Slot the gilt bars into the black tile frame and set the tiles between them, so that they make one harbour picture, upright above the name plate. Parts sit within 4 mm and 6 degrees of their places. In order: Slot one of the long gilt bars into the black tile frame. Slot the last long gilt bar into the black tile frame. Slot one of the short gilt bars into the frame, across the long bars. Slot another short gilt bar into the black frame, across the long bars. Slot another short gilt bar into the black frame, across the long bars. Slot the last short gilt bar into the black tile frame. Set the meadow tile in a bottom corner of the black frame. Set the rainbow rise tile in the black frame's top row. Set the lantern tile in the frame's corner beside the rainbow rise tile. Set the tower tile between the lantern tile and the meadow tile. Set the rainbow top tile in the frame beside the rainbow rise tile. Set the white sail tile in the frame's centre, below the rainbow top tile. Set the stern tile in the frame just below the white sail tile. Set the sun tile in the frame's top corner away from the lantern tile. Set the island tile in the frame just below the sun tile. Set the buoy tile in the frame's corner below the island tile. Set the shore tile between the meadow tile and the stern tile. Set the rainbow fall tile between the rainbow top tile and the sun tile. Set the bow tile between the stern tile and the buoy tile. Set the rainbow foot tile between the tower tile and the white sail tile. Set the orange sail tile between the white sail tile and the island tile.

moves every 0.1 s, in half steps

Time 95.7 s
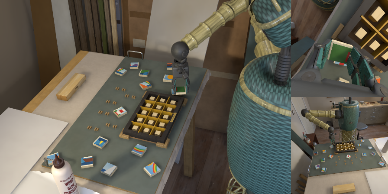C539 R522771588500600500400500504051e623677646

R446498389499516502500e362428482
R445500386497516501500e355436473
R444500385497518501500e352444464
R442498384499518502500e351448451
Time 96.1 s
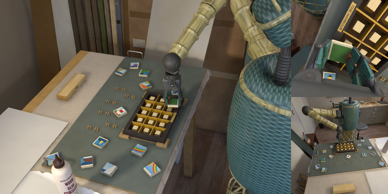C539 R510771563501600500402501517051e590661640

R441498381499518502500e352456442
R441500378496518502500e357466434
R441500381496516502500e366474427
R445500390499516502500e380482427
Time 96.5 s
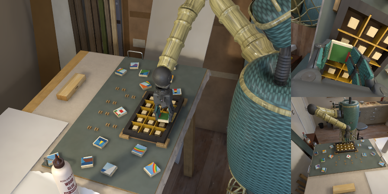C539 R499771540500600500404500528051e558653625

R450500404499514502500e400484430
R463498428499510502500e429474437
R475500450497508501500e452478452
R487508475e475494476
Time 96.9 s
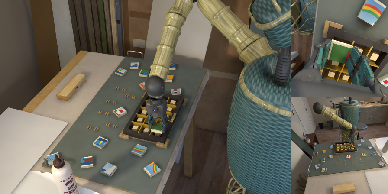C539 R491772522500600499407500537051e540648611

R494512494e489508495
R497508501
hold
hold
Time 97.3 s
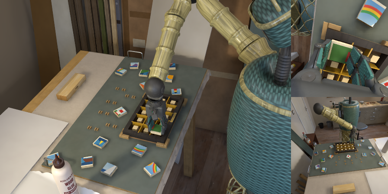C539 R490773522500600499407500537051e539649610

R500500500
R499506502
R499510502
R500510500
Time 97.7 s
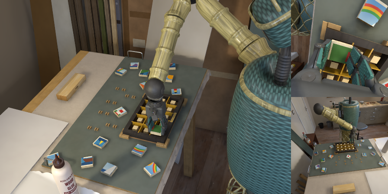C539 R490775522500600499407500537051e538650610

R499508497
R501508498
R500508500
hold
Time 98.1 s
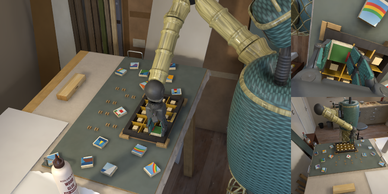C539 R490777522500600499407500537051e537650610

R500502500502500501510
R501502498502500501504
hold
hold
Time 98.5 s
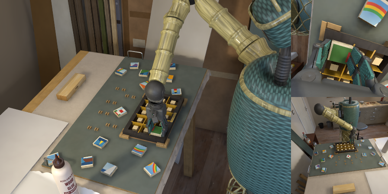C539 R490777522499600500407500537055e536650609

hold
hold
R496488500
R491478499500500500504
R476468494500496500500e504492500
